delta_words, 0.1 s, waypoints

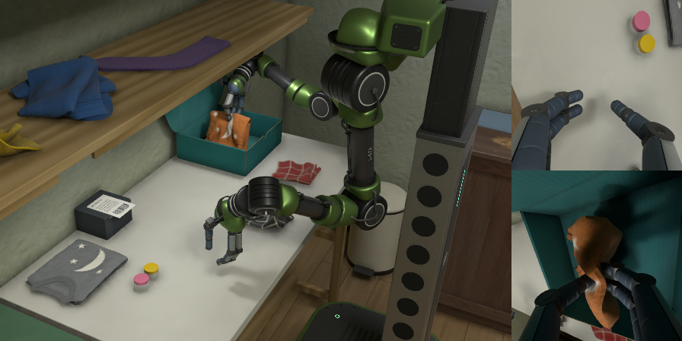R -63 921 1989, -20 92 -34, 47 40 79, 0, tips 0 -7 142, 12 9 145, -12 7 144. L -70 957 1263, -30 96 -2, -66 -19 73, 39, tips 0 29 146, 12 -28 147, -12 -28 147. Base. Camera 1040, 1 49 87, 100 -3 0

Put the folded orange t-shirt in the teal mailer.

R right 7 down 21 away 15 tipaway 4 ccw 1 tipright 2t500514493i500487494m500489495 L near 1 tipaway 0 close 1t500499500i500501500m500501500 B500500500
